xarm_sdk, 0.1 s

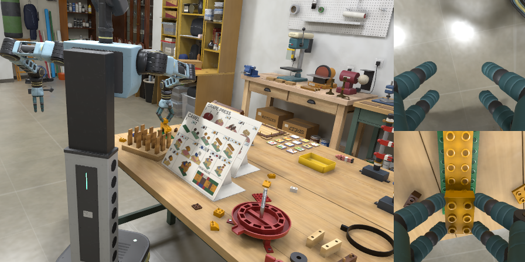R 548 -155 877, 1 1 -100, -57 82 0, 25, tips 19 -20 130, 19 21 130, -19 20 130, -19 -21 130. L 336 580 911, 0 0 -100, -80 -60 0, 47, tips 19 31 131, 19 -32 131, -19 -32 131, -19 31 131. Base. Camera -1375 -684 1501, 93 15 -33, 19 -98 7
right.set_servo_cartesian([547.7, -154.8, 876.9, 179.8, 0.6, -145.4])
right.set_gripper_position(188)
right.move_thumb(18.9, -20.0, 129.7)
right.move_index(18.6, 21.0, 130.3)
right.move_middle(-18.6, 20.3, 130.4)
right.move_ring(-18.6, -20.7, 130.1)
left.set_servo_cartesian([335.8, 579.5, 911.4, 179.8, 0.1, -53.0])
left.set_gripper_position(359)
left.move_thumb(18.7, 31.3, 131.0)
left.move_index(18.6, -32.0, 131.4)
left.move_middle(-18.6, -31.7, 131.2)
left.move_ring(-18.6, 31.5, 131.4)
base.move(0.0, 0.0, 0.0)

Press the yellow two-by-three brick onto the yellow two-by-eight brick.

right.set_servo_cartesian([548.6, -156.3, 872.3, 179.4, 0.8, -145.4])
right.set_gripper_position(74)
right.move_thumb(18.9, 4.4, 118.7)
right.move_index(18.6, -15.7, 110.2)
right.move_middle(-18.6, -16.3, 109.9)
right.move_ring(-18.6, 15.7, 110.1)
left.set_servo_cartesian([335.4, 579.6, 911.3, 179.8, 0.0, -53.0])
left.set_gripper_position(358)
left.move_thumb(18.7, 31.0, 130.9)
left.move_index(18.6, -31.9, 131.4)
left.move_middle(-18.6, -31.6, 131.3)
left.move_ring(-18.6, 31.4, 131.5)
base.move(-0.1, -0.1, 0.0)
